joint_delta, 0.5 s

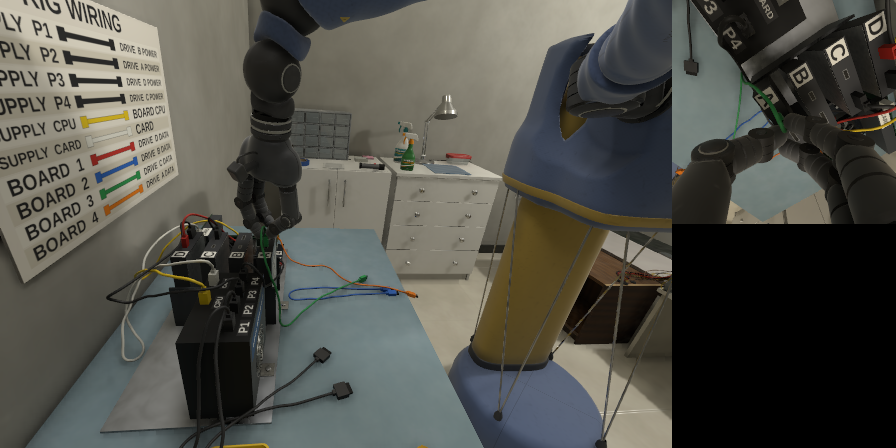R joints 109 31 93 94 65 22 -96, 276 -975 989, -20 -7 -98, -54 -82 17, 0, tips 0 -8 175, 15 9 178, -15 5 176. Torso joints 685. Base. Camera 787 -902 1231, -91 9 -41, 7 100 7

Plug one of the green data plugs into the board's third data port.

R558491473541508506550500t500502500i500495499m500501501 B500500500
